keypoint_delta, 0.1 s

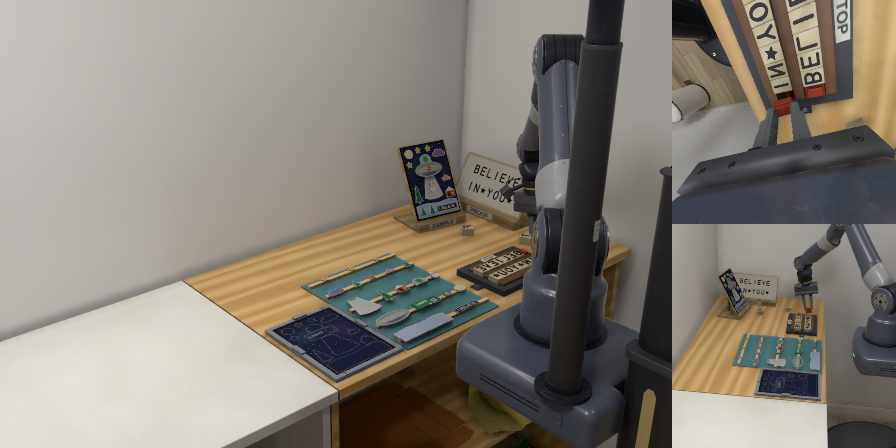R 468 781 1711, 11 98 -15, -63 19 76, 20. Base. Camera 844, -1 39 92, 100 1 0

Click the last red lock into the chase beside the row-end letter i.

R500502499494501508506498495 B500500500
